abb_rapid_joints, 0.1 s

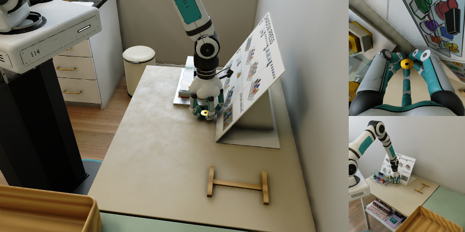R joints -28 53 100 2 24 108, 528 254 796, 3 3 -100, 15 -99 -2, 26, tips 0 -20 146, 20 -6 146, 13 17 147, -13 16 147, -19 -6 147. Torso joints 745. Base. Camera 834 -488 1418, -39 68 -62, 87 49 -1
MoveAbsJ [-28.1,53.1,100.4,1.7,24.3,107.8], vmax, fine, tool0;
g_MoveTo 25.7;
Set_thumb [0.0,-20.5,146.3];
Set_index [19.6,-6.3,146.2];
Set_middle [12.8,17.1,146.8];
Set_ring [-12.6,16.5,146.6];
Set_little [-19.2,-6.1,146.8];
Set_torso [744.6];
Set_base [0.0,0.0,0.0];

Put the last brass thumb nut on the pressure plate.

MoveAbsJ [-28.1,52.8,100.5,1.7,24.4,107.7], vmax, fine, tool0;
g_MoveTo 10.7;
Set_thumb [0.0,-9.9,140.8];
Set_index [5.9,-2.1,138.3];
Set_middle [3.1,3.9,138.4];
Set_ring [-2.9,3.8,138.2];
Set_little [-3.6,-1.4,137.7];
Set_base [0.0,-0.1,0.0];
